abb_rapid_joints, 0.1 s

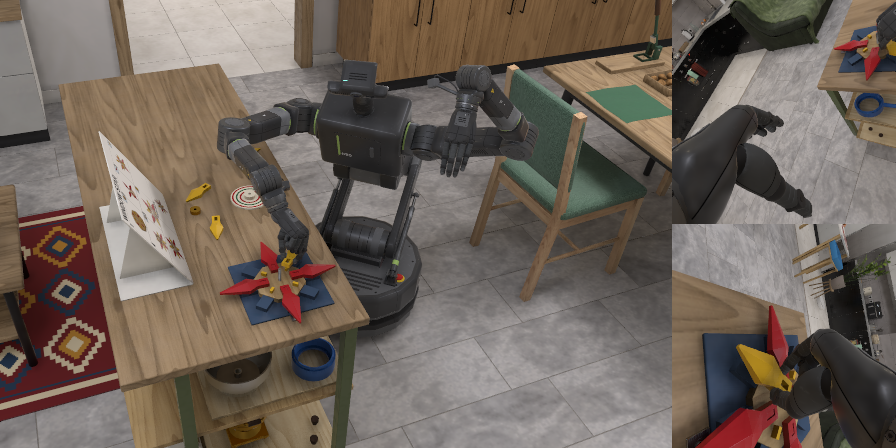R joints 125 22 -92 67 110 -55 -50, 723 -28 835, 41 -4 -91, 9 100 0, 9, tips 15 30 124, 15 63 125, 7 45 62, -10 43 55, -22 42 50. L joints 163 60 -81 95 99 -110 37, 459 328 1082, 0 0 -100, -100 0 0, 96, tips 15 12 123, 21 -106 124, 4 -106 125, -13 -107 122, -28 -104 102. Torso joints 65. Base. Camera 2035 456 2103, -75 -20 -63, -30 95 5
T_ROB_R: MoveAbsJ [125.4,21.8,-92.4,66.7,109.6,-54.8,-50.5], vmax, fine, tool0;
T_ROB_R: g_MoveTo 9.3;
T_ROB_R: Set_thumb [14.7,30.0,124.1];
T_ROB_R: Set_index [15.3,63.5,125.0];
T_ROB_R: Set_middle [7.0,45.1,62.3];
T_ROB_R: Set_ring [-10.3,43.2,55.3];
T_ROB_R: Set_little [-22.2,42.4,50.3];
T_ROB_L: MoveAbsJ [163.3,60.3,-81.2,95.5,99.4,-110.1,37.4], vmax, fine, tool0;
T_ROB_L: g_MoveTo 96.0;
T_ROB_L: Set_thumb [15.0,12.1,123.0];
T_ROB_L: Set_index [21.1,-105.7,124.2];
T_ROB_L: Set_middle [4.0,-106.3,125.3];
T_ROB_L: Set_ring [-12.5,-106.9,121.6];
T_ROB_L: Set_little [-28.1,-104.4,102.2];
Set_torso [65.2];
Set_base [0.0,0.0,0.0];

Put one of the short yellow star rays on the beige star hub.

T_ROB_R: MoveAbsJ [125.1,22.0,-92.2,66.6,109.8,-54.8,-51.0], vmax, fine, tool0;
T_ROB_R: g_MoveTo 0.0;
T_ROB_R: Set_thumb [15.4,44.7,119.9];
T_ROB_R: Set_index [17.2,49.1,120.7];
T_ROB_R: Set_middle [6.9,44.7,62.7];
T_ROB_R: Set_ring [-10.6,42.7,55.9];
T_ROB_R: Set_little [-21.8,42.5,50.3];
T_ROB_L: Set_thumb [15.0,12.0,123.1];
T_ROB_L: Set_middle [4.0,-106.2,125.3];
